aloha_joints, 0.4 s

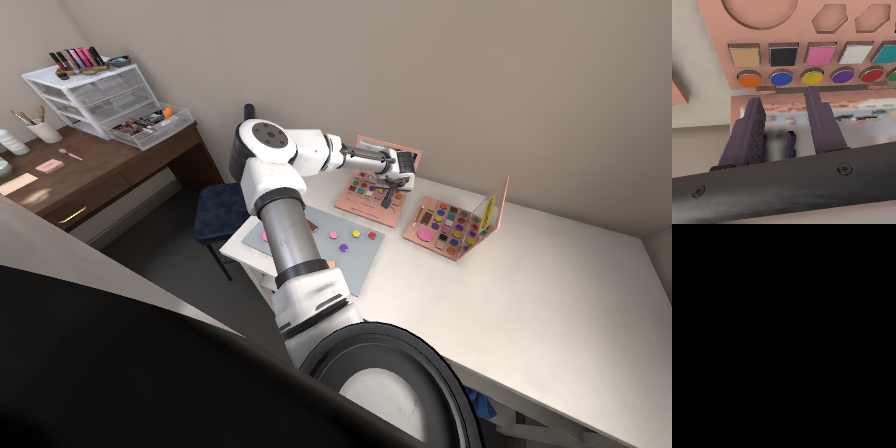R joints -55 107 113 101 -69 -48 106, 860 108 75, 54 10 -84, -24 97 -3, 35. Torso joints 617. Base. Camera 238 32 622, 56 27 -78, 43 -90 0
[-0.963, 1.868, 1.979, 1.768, -1.204, -0.832, 1.852, 0.32, 0.617, 0.000, 0.000, 0.000]

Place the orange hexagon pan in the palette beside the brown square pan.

[-1.146, 1.891, 1.917, 1.905, -1.320, -1.033, 1.645, 0.32, 0.617, 0.000, 0.000, 0.000]
